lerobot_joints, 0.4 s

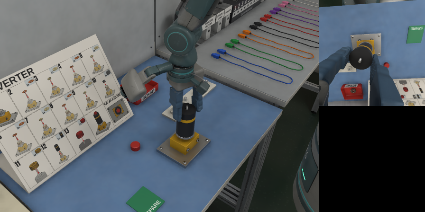R joints 4 41 115 -1 24 35, 517 -38 147, 0 -1 -100, 63 78 0, 53. Torso joints 337. Base. Camera 334 632 748, 26 -73 -64, -94 -34 1
{"j1.pos": 4.3, "j2.pos": 41.0, "j3.pos": 115.0, "j4.pos": -0.7, "j5.pos": 23.7, "j6.pos": 35.2, "grip.pos": 59, "t1.pos": 336.6, "forward.pos": 0.0, "left.pos": 0.0, "turn_left.pos": 0.0}

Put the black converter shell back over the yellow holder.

{"j1.pos": 4.4, "j2.pos": 41.1, "j3.pos": 115.0, "j4.pos": -0.7, "j5.pos": 23.7, "j6.pos": 35.0, "grip.pos": 73, "t1.pos": 336.6, "forward.pos": 0.2, "left.pos": -0.1, "turn_left.pos": 0.0}
